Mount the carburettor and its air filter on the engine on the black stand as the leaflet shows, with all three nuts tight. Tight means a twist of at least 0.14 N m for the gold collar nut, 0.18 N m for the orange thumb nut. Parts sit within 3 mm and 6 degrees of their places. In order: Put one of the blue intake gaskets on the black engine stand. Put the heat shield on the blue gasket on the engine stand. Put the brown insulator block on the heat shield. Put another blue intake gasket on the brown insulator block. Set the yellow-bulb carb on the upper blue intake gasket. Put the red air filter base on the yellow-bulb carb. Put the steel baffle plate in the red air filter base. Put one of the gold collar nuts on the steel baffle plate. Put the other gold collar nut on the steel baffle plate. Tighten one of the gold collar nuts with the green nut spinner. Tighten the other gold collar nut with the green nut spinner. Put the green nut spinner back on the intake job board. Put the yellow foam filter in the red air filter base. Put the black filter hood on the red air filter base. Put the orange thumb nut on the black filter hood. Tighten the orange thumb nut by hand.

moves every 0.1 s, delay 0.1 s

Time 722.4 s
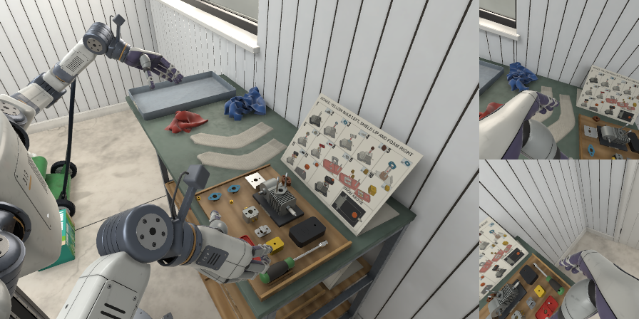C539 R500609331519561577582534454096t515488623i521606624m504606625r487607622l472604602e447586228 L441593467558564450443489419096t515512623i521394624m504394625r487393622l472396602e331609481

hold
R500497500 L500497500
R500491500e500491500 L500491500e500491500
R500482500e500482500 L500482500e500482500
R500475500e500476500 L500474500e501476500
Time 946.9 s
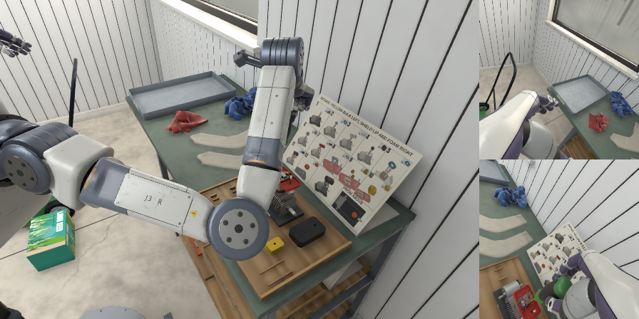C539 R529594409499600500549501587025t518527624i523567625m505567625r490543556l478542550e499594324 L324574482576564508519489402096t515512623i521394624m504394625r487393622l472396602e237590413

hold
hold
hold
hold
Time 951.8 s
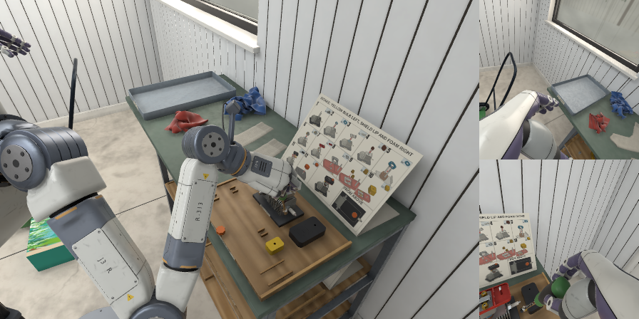C539 R523614368529587540591487461024t521528624i523567626m506567625r490543556l478542550e462634303 L323574482576564508519489402096t515512623i521394624m504394625r487393622l472396602e237590413

R507531482512527493500e463522504
R508531483512527493500e465523511
R508532483513527494500e467523516
R507531484512525494500e469520519
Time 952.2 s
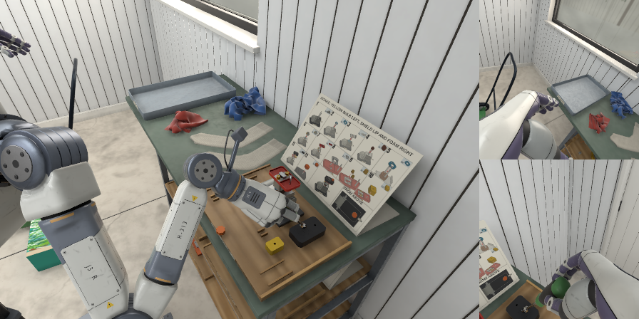C539 R526626361551576539570490429024t520528624i523567626m506567625r490543556l478542550e447643304 L323574482576564508519490402096t515512623i521394624m504394625r487393622l472396602e237590413

R505532488509520495500e471516515
R502531492506513496500e475510509
R501527495503508498500e480507504
R498523495502505498500e484503499
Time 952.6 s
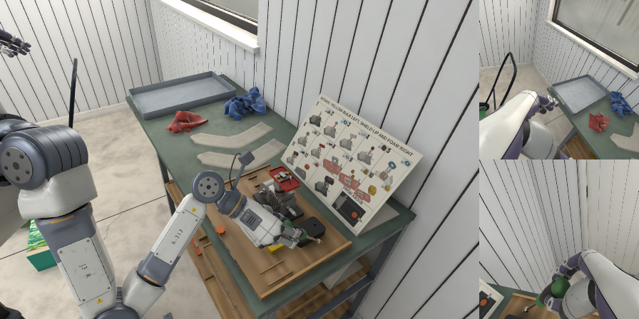C539 R529637356565568533549496413024t520528624i523567626m506567625r490543556l478542550e436649310 L323574482576564508519489402096t515512623i521394624m504394625r487393622l472396602e237589412

R492527494499503497500e486493479
R483536491496500497500e487481459
R480542489494499497500e490475454
R481541490494499497500e491479466
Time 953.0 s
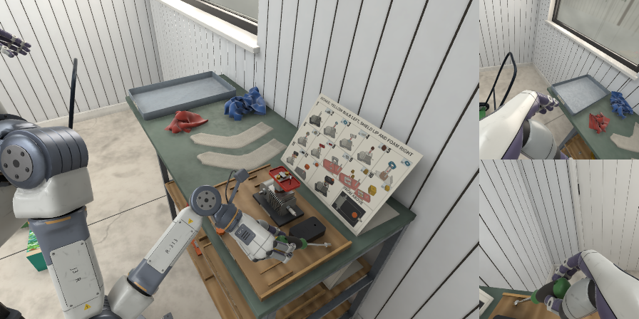C539 R526650353570565529543494410024t520528624i523567626m506568625r490543556l478542550e430647303 L323574482576564508519489402096t515512623i521394624m504394625r487393622l472396602e237590413

R485539493494499497500e498483476
R489535496494499497500e500489485
R494529497495499498500t499518494i499490497m500490496e500495493
R495524498497499499500t499515496i499492498m500493498e496500499
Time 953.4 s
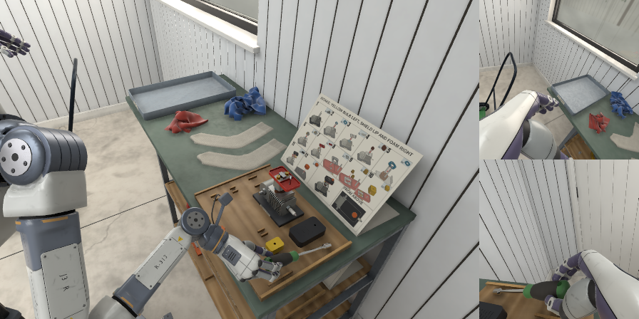C539 R520664350573564525544484411023t520528624i523567626m506567625r490543556l478542550e428640292 L323574482576564508519490402096t515512623i521394624m504394625r487393622l472396602e237590412

R496519498498500499500m500495498e496502501
R497515499498500499500t499511497i499493498m500496498
R498509500t500504499i500498499m500499499
Rt500499500i500501500m500501500
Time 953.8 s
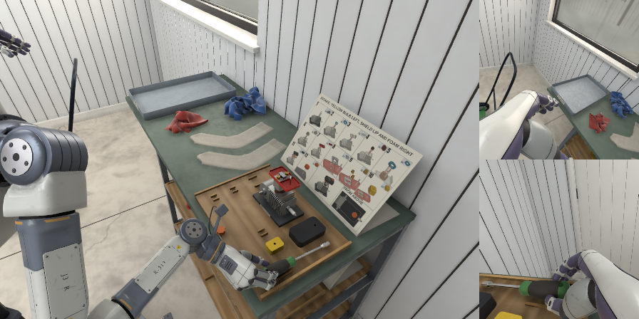C539 R518672349574563523544481412024t519528624i523567626m506566625r490543556l478542550e427640292 L323574482576564508519490402096t515512623i521394624m504394625r487393622l472396602e237590413

Rt500497500i500503500m500503500
Rt500495500i500505500m500505500
Rt498491500i500508500m500509500r500498504l500498504
Rt497493500i500505500m500506500l500499503
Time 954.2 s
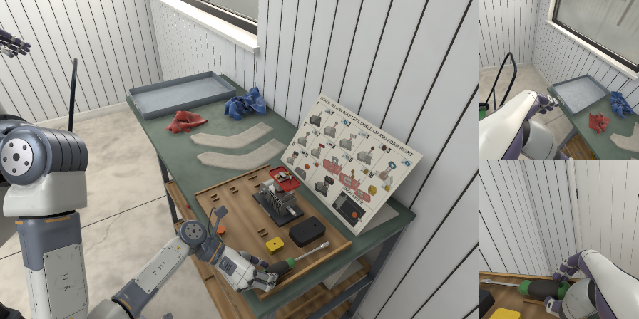C539 R518674349574563523544480412029t519526624i523570625m506569625r490543556l478542550e426640292 L323574482576564508519490402096t515512623i521394624m504394625r487393622l472396602e237590413

Rt497496500r500498507l501498505
Rt498499500r500500504l501499502
Rr500500504l500500502
Rt499500500l500500502
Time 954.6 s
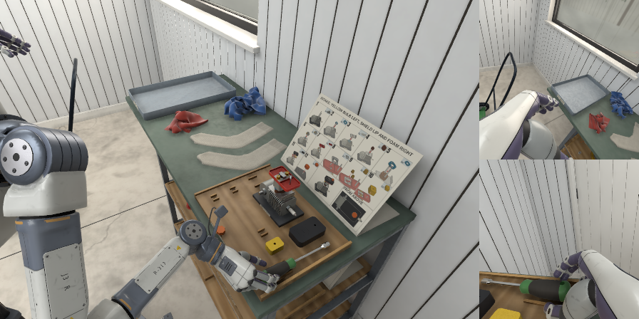C539 R518674349574563522544480412042t516518624i524576625m506575625r490541562l479540556e426640292 L323574482576564508519490402096t515512623i521394624m504394625r487393622l472396602e237590413

Rr500500502
Rr500500502l500500502
hold
Rr500499501l501500502
hold
R500494500
R500482500499500501500
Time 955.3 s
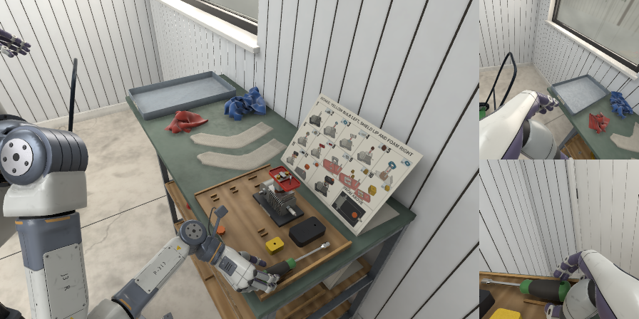C539 R518674349574563522544480412043t515518624i524576625m506575625r490540566l479540559e427640292 L323574482576564508519489402096t515512623i521394624m504394625r487393622l472396602e237590413

R502474503496499508500t500493500i500507500m500507500
R503475511491498520500e532498506
R505481518487496530500m500506500e549501517
R505486521485496535500e558502528
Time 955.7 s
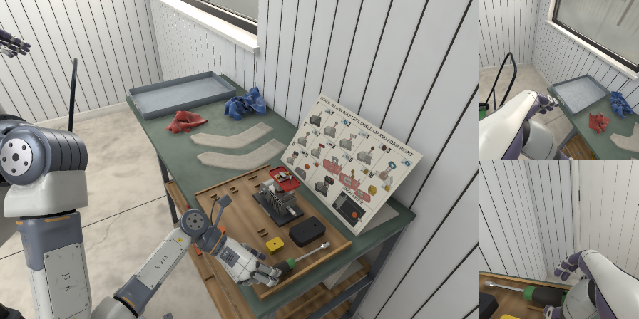C539 R518667350570569521546480413050t515515624i524579626m506579625r490540566l479540559e431640292 L323574482576564508519490402096t515512623i521394624m504394625r487393622l472396602e237590413

R505490519486496532500
R503492514489496524500
R502495509493496517500
R501496507494496513500e516502516
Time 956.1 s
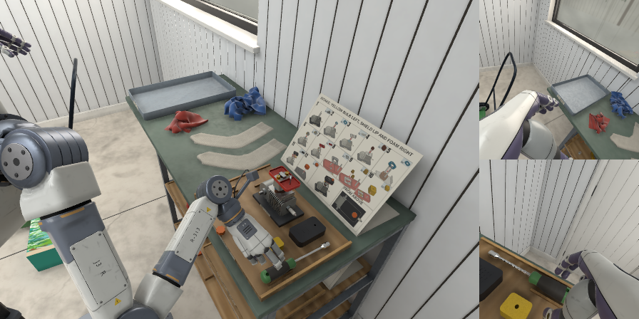C539 R519663357534594508557486419057t515511624i524582625m506583625r490540566l479540559e451640303 L324574482576564508519490402096t515512623i521394624m504394625r487393622l472396602e237589412

R504495507495496511500e501516531
R504496508494495512500e474539564
R503499512492489516500e474537570
R502501517490479520500e490521560
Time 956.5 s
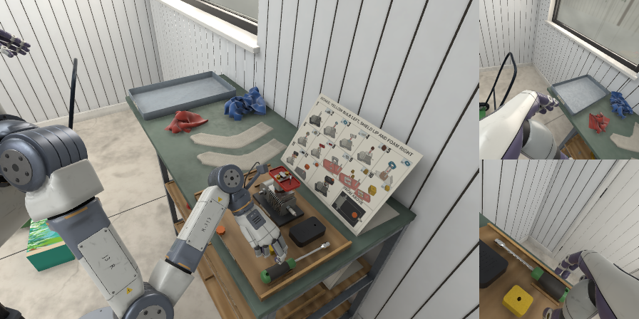C539 R519661359517599502564491424057t515511624i524582625m506583625r490540566l479540559e451647315 L323574482576564508519490402096t515512623i521394624m504394625r487393622l472396602e237590413

R506501516491470516500e504504525
R507503513495465511500
R506505509499462505500
R505506507503460501500
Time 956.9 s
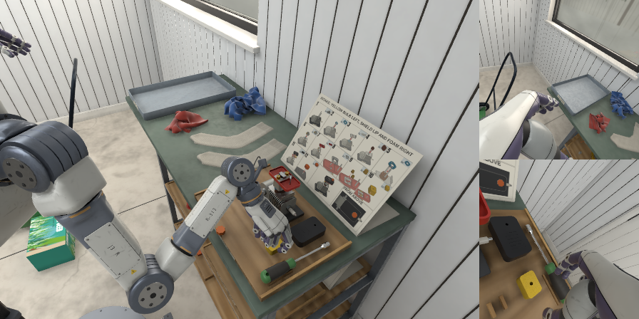C539 R520661365493599491588502452057t515511624i524583625m506583625r490540566l479540559e449651329 L323574482576564508519489402096t515512623i521394624m504394625r487393622l472396602e237590413

R504507507505460499500
R504507507506460499500
R505507506506461499500e494488462
R505506505506463498500e498485464
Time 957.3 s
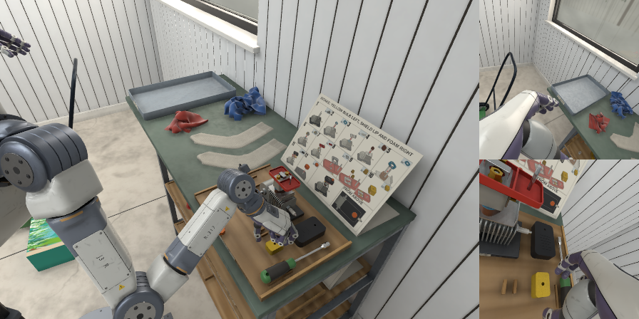C539 R522664368496600493600504504057t515511624i524583625m506583625r490540566l479540559e446649317 L323574482576564508519489402096t515512623i521394624m504394625r487393622l472396602e237590413

R504505504506470499500
R502504503504479499500
R501502503503487499500
R500501502502493500500
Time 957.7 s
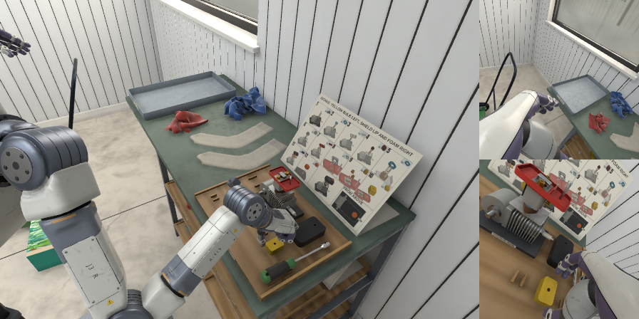C539 R524666370499600498590501544057t515511624i524583625m506583625r490540566l479540559e446644306 L323574482576564508519490402096t515512623i521394624m504394625r487393622l472396602e237590413

R500500501501497500500
hold
hold
R500501500
